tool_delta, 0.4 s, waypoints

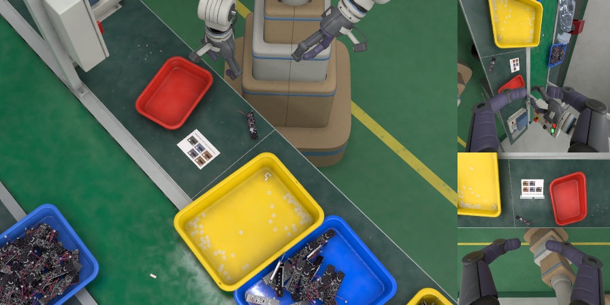R -73 1331 835, -1 100 0, -63 -1 77, 37, tips 0 -28 131, 0 26 130. L 110 1219 780, -64 70 -32, -49 -69 -53, 30, tips 0 28 130, 0 -18 131. Camera 2387, -4 91 41, 100 4 0

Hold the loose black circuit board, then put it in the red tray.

R470472496501500429499t500501499i500500501 L511533510492501494490t500492500i500502500
